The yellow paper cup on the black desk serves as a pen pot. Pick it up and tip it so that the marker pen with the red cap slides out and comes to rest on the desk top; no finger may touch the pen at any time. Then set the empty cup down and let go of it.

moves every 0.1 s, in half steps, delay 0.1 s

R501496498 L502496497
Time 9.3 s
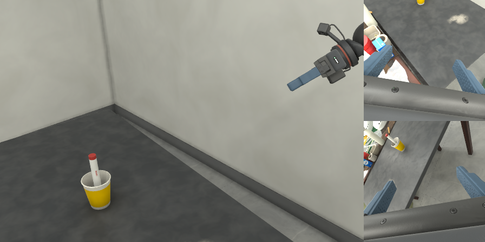C527 R564590464415553501525537590110e699647440 L446584293501558581596523482110e532623193

hold
R498496496
R487498494501498503500 L503498499
R476500493
R467502489499496502500e475498511
R459502487499494502500e467498513
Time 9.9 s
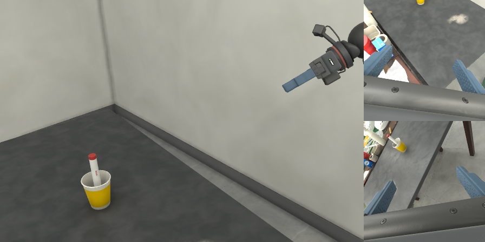C527 R560590463415552501523537590110e697647441 L446584293501558581596523482110e532623193

R449504483500494504500e461498514
R441506481500494504500e460498516
R432506478500494504500e455494517
R425506473500494504500e449492518
R423508470501492505500
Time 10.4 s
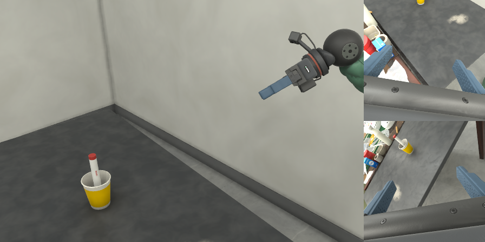C527 R544593459413550495517538591110e688646444 L446584294501558581596523482110e532623193

R416508465500490507500
R414508464501492505500
R412510461503492507500e438486518
R411512458503490507500
R410512455504490505500
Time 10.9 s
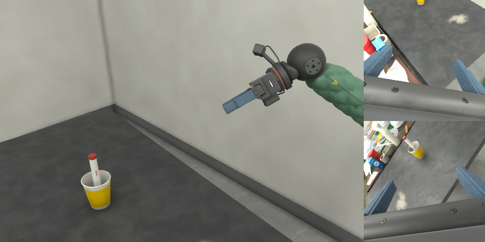C527 R520597449412545488507538592110e674643450 L446584293502558581596523482110e532623193

R409514454506492506500e435474522
R413516455507492504500e438470521
R417520455509492505500e439468519
R421520457509492505500e442468519
R426524460510492503500e443468517
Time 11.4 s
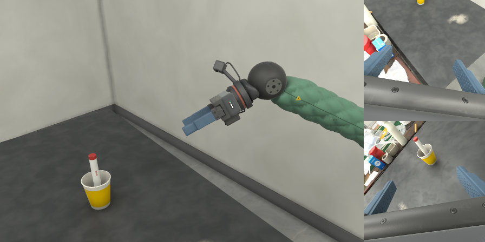C527 R495602437411543484498532595110e658636455 L446584293502558581596523482110e532623193

R431524463511494504500e446464516
R440526468511494504500e450464514
R444528473512494503500e452464513
R448528478512496503500e453466512
R454528484512496503500e459468510
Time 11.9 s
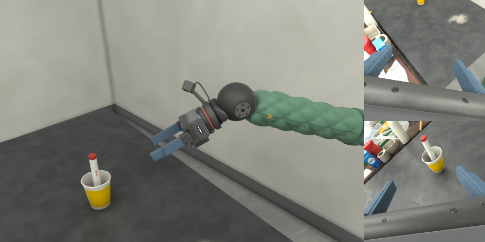C527 R476611429411542483492521597110e644624461 L446584293501558581596523482110e532623193

R461530491512496503500e463468511
R468528495512496503500e467470508
R472528500511496502500e470472507
R476526502511498502500e471474506
R481524505511498502500e475478503
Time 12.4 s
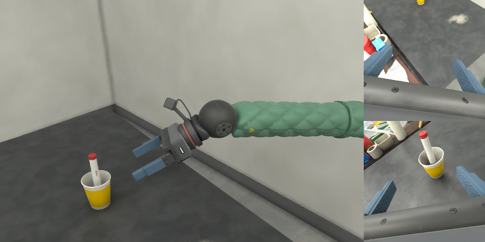C527 R466620428411542485488510599110e638614464 L446584293501558581596523482110e532623193

R487522506511498502500e477480503
R489518510509498501500e480484502
R492514509506498501500e481488500
R493512508506500501500e484492500
R496510507506500501500e487496499
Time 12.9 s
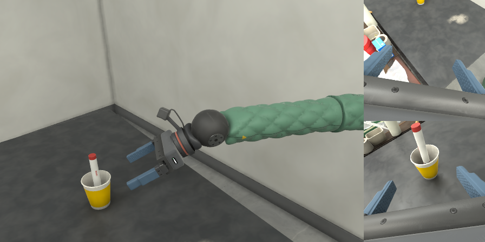C527 R463626430410542486487503599110e636608466 L446584294501558581596523482110e532623193

R500506504e485498498
R501502503503500499500
R502500501
hold
hold
hold
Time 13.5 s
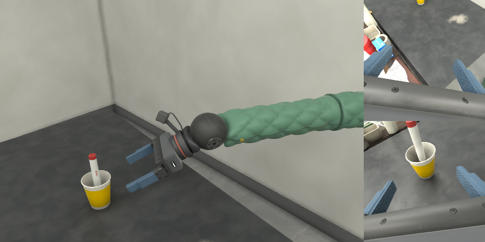C527 R462628432410543488487500599110e636606467 L446584293502558581596523482110e532623193

hold
R502494497
R503492495
hold
R504494498
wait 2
R489504496
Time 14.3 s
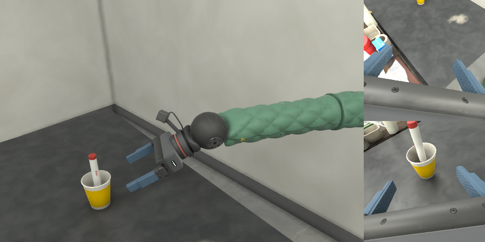C527 R463627431410543488487500599110e636606467 L446584293502558581596523482110e532623193

R471512494
R451520492
R441524490502498501487
R439526489
R443522489502500501473e435532465
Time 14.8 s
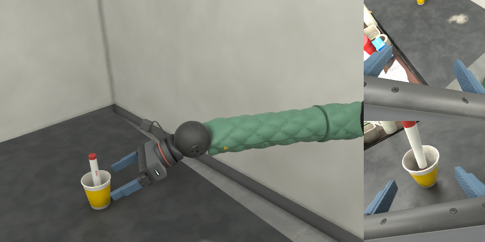C527 R451633430410542487485500599097e627612462 L446584294502558581596523482110e532623193

R452518490e442526468
R461514491500502500486e450524470
R474510493
R481506496
R490500497
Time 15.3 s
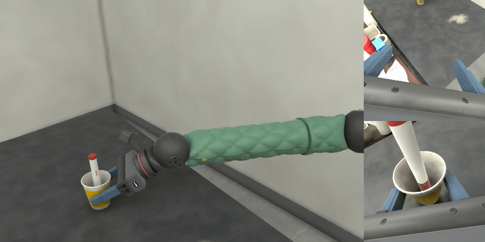C527 R440638428410542488486500599063e615618456 L446584293501558581596523482110e532623192

hold
hold
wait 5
R503496499499500502497
R503496499499500502496
hold
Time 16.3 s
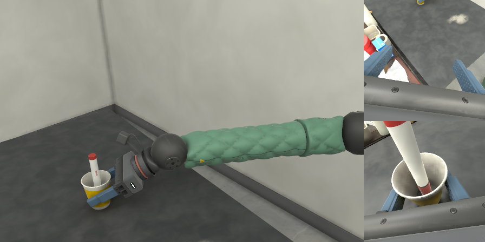C527 R439639428410542487486500599063e614619455 L446584294502558581596523482110e532623193

R503496499501500498497
hold
hold
hold
hold
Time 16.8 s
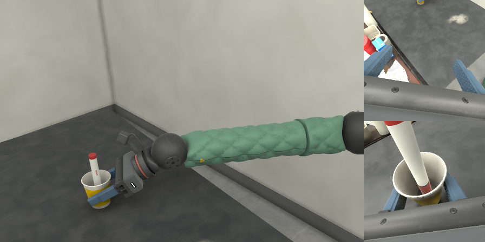C527 R439639429410542488486500599058e614618455 L446584293502558581596523482110e532623193

R502496497502500501497
R502496497502500501496
R502496497500500500509
R501496498500500500497
R501496498500500500496
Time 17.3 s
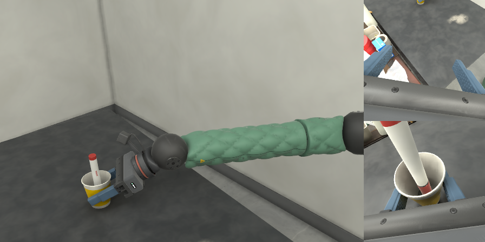C527 R439639428410542488486500599055e614618455 L446584293502558581596523482110e532623193

hold
hold
hold
hold
hold
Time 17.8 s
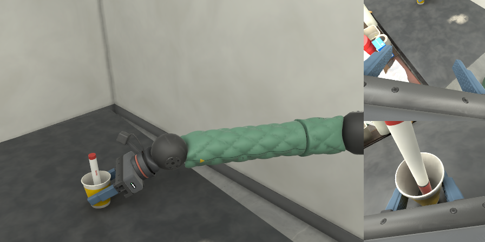C527 R439639428410542488486500599053e614618455 L446584293502558581596523482110e532623193

hold
R502496497
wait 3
R502486497
R502474497
R501460498
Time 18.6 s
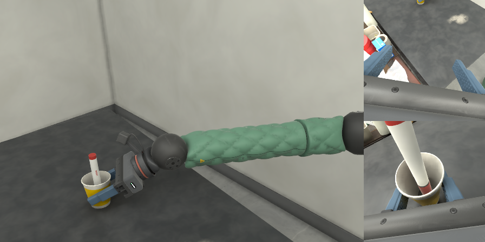C527 R439638428410542488486500599052e614618455 L446584294502558581596523482110e532623193

R501456498
R502458497
R502468497
R502482497
hold
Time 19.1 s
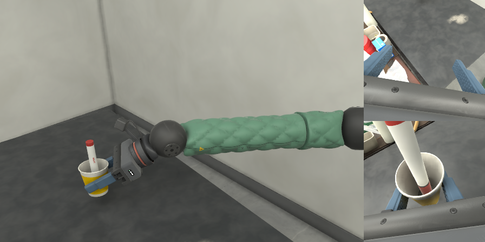C527 R439629428410542488486500599052e613615456 L446584293501558581596523482110e532623193

hold
R504496498496502495500
R505494496490506489500
R506492494484512481500
R509492494479514476500
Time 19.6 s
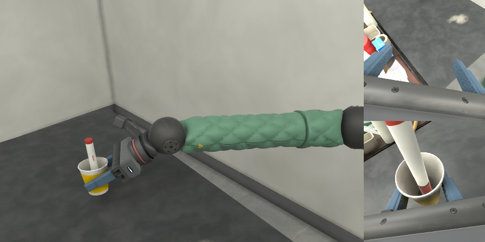C527 R439628428412547488489505599052e611615456 L446584294502558581596523482110e532623192

R509492496478516475500
R507494500478516475500
R506496501477516477500
R507496504477514477500
R508498507474514477500
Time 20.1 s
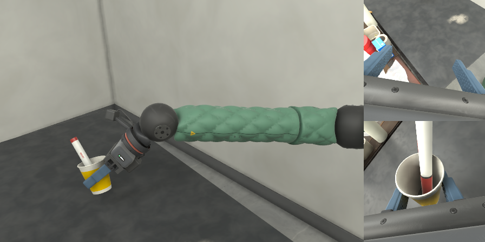C527 R440628428422562488506525597052e607613454 L446584294502558581596523482110e532623193

R505498508474516477500
R504500509475516480500
R504500512473516479500
R505500515472516481500
R503498514472514481500
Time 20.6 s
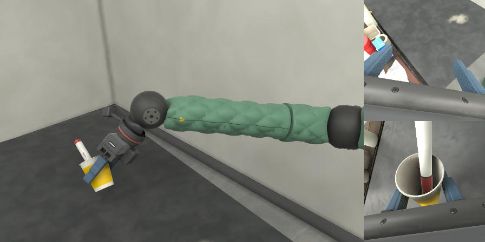C527 R442629431435574481528547584052e601612452 L446584293501558581596523482110e532623192

R502500515471514482500
R501502517471516482500
R502502520470516484500
R502500520471516487500
R499498521471516487500
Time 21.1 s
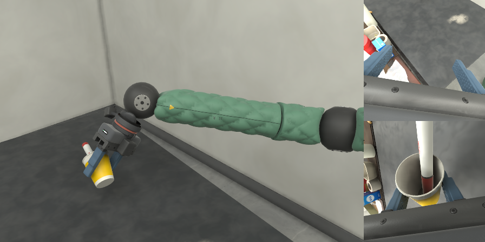C527 R442630435443576469546560565052e597612450 L446584293501558581596523482110e532623192

R499496521469516486500
R499496521470516489500
R499498521470516489500
R498494522468514490500
R498492522466516491500
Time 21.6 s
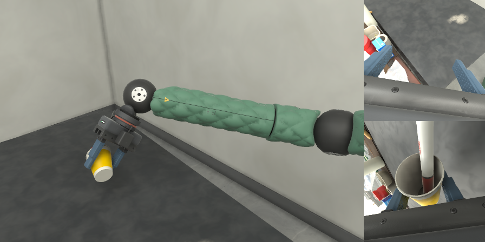C527 R441631442447572456562569538052e594613447 L446584293501558581596523482110e532623192

R499490521467516492500
R499490518469516493500
R496488519466516494500
R497490517466516494500
R497488517467516496500
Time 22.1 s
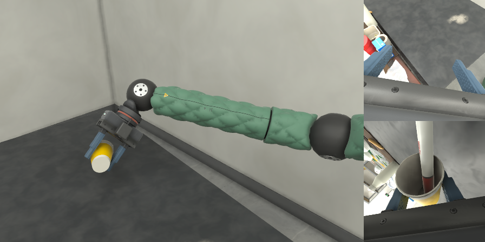C527 R440629448444558441571571502052e591615444 L446584293501558581596523482110e532623192

R498488515467514496500
R499486513464510497500
R500488507463506499500
R502492501463504499500
R503494490466502498500
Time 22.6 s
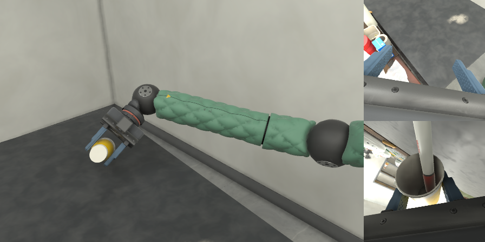C527 R439627452440541432572565475052e589618442 L446584293501558581596523482110e532623192

R503502472478500498500
R505508456491500499500
R505510449497500501500
R505508449
R504502447
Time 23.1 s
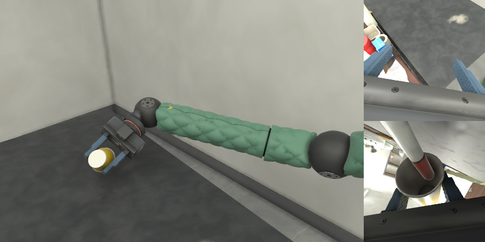C527 R439630444439529426572559464052e591624439 L446584293502558581596523482110e532623192

R506500448
R505496456
R505496468
R503494483
hold
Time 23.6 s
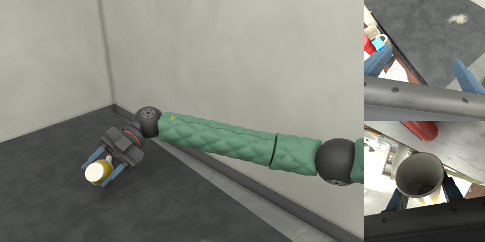C527 R440630432439529426572559464052e595629439 L446584293502558581596523482110e532623192

hold
hold
hold
hold
hold
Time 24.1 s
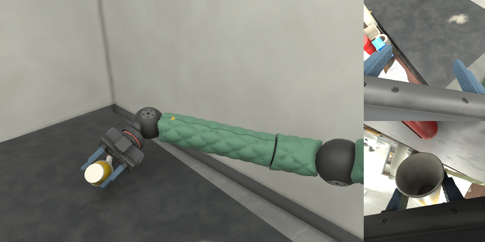C527 R440630432439529426572559464052e595629439 L446584293502558581596523482110e532623192

hold
R501496498502500501500
R501494498507498504500
R503492499514496508500
R504488498523494512500
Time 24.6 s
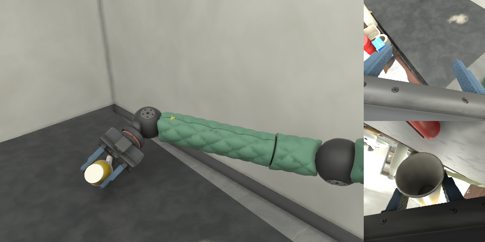C527 R440630432440530426572561467052e595629439 L446584293502558581596523482110e532623192

R502488497532492517500
R503486495535492519500e486492496
R504488493534492518500
R502488492532492517500
R502488492534492518500
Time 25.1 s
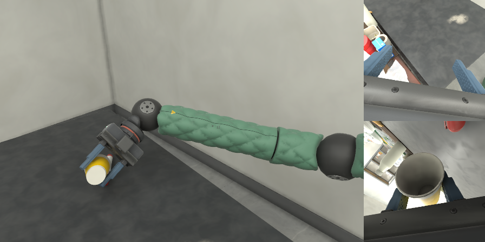C527 R440628431439542432562578492052e596627441 L446584293502558581596523482110e532623192

R503490490535492519500
R503490490534492518500
R503490488534492518500
R503494488534492518500
R503494490534492518500
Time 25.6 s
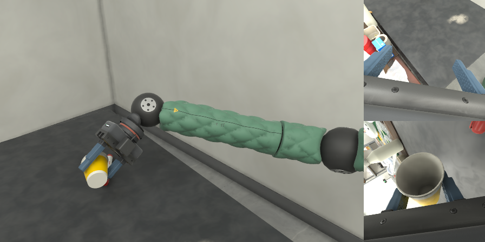C527 R440627428436551443548585523052e598624444 L446584293502558581596523482110e532623192

R504494489532492517500
R504496486534490518500
R501498487534490518500
R503498488534492518500
R504500486534492518500
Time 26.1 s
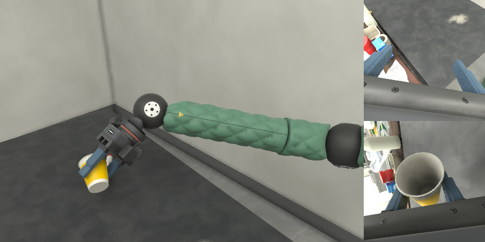C527 R440627425431557455529578555052e603623447 L446584293502558581596523482110e532623192

R503502488534492518500
R501504487534492518500
R503504488534492518500
R503504488534492518500
R503506488534492518500
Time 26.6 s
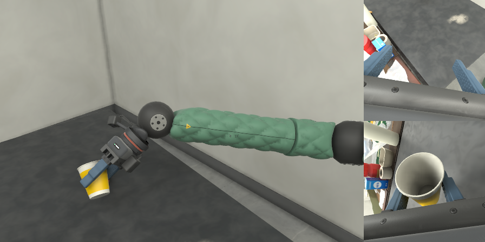C527 R441629422424557468512560579052e607622450 L446584293502558581596523482110e532623193

R502508489534492518500
R501508491534492518500
R502510489534492518500
R502510492534492518500
R501510494534490518500
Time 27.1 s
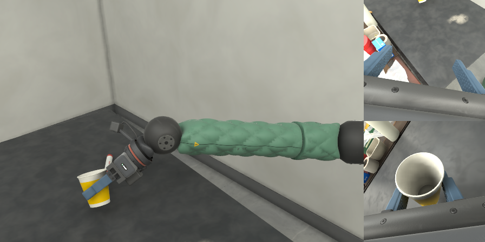C527 R441632420418553478498536593052e609623451 L446584293502558581596523482110e532623193

R501510494534490518500
R500512496534492518500
R501512498529494518500
R502512497527494517500
R502514497517496510500
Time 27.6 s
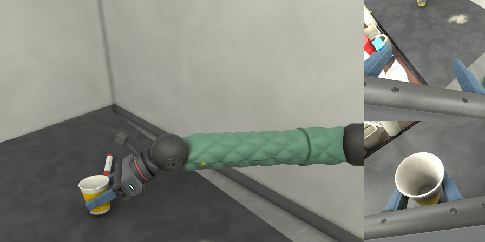C527 R440636420411544486488505599052e613625451 L446584293502558581596523482110e532623193

R501512498505498503500
hold
R501498498
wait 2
R501498498500500500536
hold
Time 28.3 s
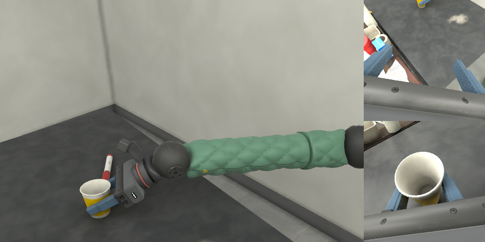C527 R440639420410542487486500599052e614626451 L446584293502558581596523482110e532623193

hold
hold
hold
R504494498
R513490498
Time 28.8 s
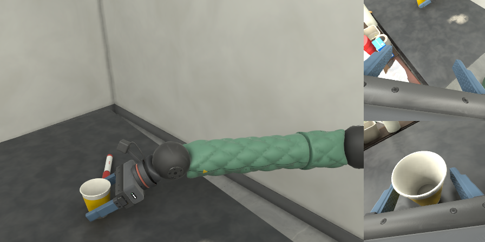C527 R440639420410542487486500599088e614626451 L446584294502558581596523482110e532623193

R529482501
R550472507500500500522
R568460508
R578450510
R579446508
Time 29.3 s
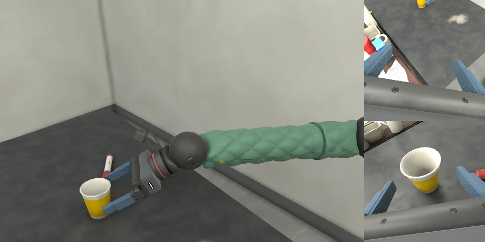C527 R454631422410542487486500599110e626621458 L446584293501558581596523482110e532623192

R575438508
R564430506
R551432505
R537444504
R521462501 L501496498
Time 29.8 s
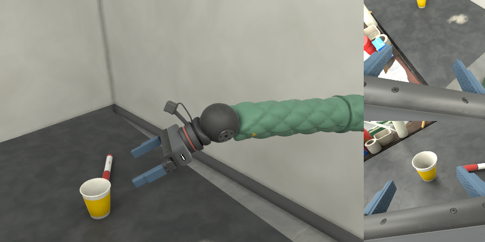C527 R469617423410542487486500599110e638610466 L446584293502558581596523482110e532623193

R509480501
hold
hold
hold
hold
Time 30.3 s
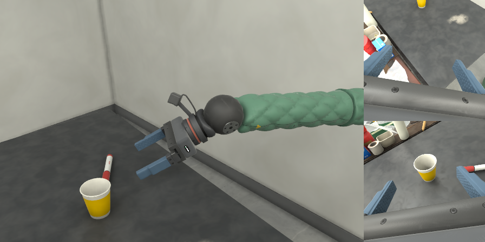C527 R470613424410542487486500599110e640607467 L446584294502558581596523482110e532623193

hold
hold
hold
hold
hold
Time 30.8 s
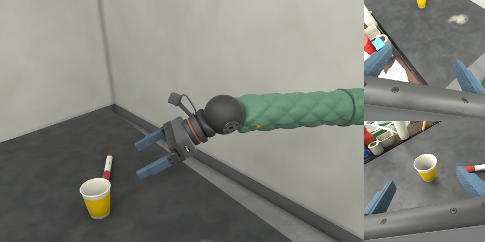C527 R470613424410542487486500599110e640607467 L446584294502558581596523482110e532623193

done
